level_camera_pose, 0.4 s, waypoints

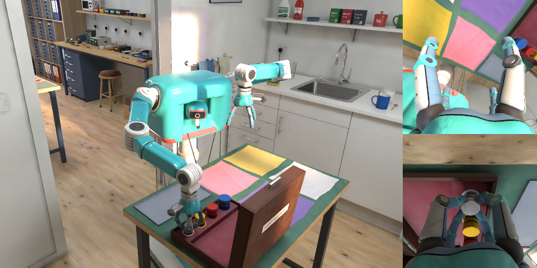R -27 787 942, 0 100 -1, -5 1 100, 25, tips 0 -18 122, 20 0 122, 0 20 122, -19 0 121. L 191 528 1342, 0 100 0, 51 0 -86, 126, tips 0 73 123, 73 0 123, 0 -73 123, -73 0 123. Base. Camera 847, 1 41 91, 100 -2 0
R493697485500600499495501600025t500500500i500500500m500500500r500500500 L548632586500600500551500414126t500500500i500500500m500500500r500500500 B500500500

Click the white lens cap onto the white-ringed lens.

R493696486499600500494500600010t500525484i466500477m500464474r532501478 L548632585500600500551500414126
